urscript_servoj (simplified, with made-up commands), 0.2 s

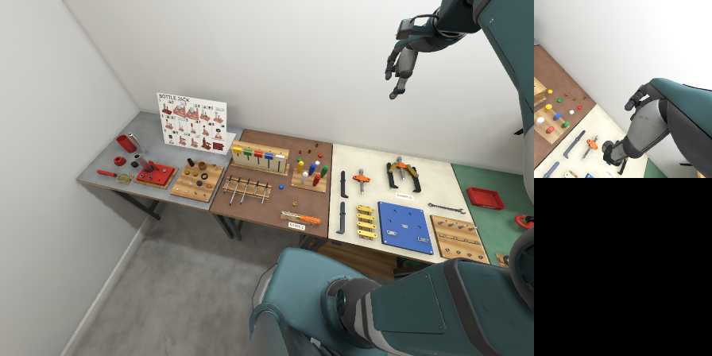R joints -11 -1 86 61 -6, 533 100 603, -2 -7 -100, 96 27 -4, 38, tips 16 8 121, 16 78 110, 6 44 74. Torso joints 721. Base. Head 25 58. Camera 3 202 859, 49 22 -84, 42 -91 0
servoj([-0.1857, -0.0217, 1.4969, 1.0615, -0.1134])
rq_move(153)
set_thumb([0.016, 0.008, 0.121])
set_index([0.016, 0.078, 0.110])
set_middle([0.006, 0.044, 0.074])
set_torso([0.721])
set_base([0.000, 0.000, 0.0000])
set_head([0.4284, 1.0047])

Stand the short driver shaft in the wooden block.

servoj([-0.2693, 0.0653, 1.4672, 1.0153, -0.1603])
rq_move(187)
set_thumb([0.016, 0.018, 0.106])
set_index([0.017, 0.069, 0.107])
set_head([0.4255, 1.0032])
